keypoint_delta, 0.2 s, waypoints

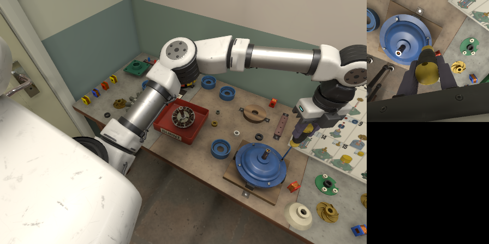R 337 473 347, -1 100 0, 99 1 12, 30. Base. Camera 1499, 0 77 63, 100 1 0

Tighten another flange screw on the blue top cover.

R500504501510500519486500479 B500500500
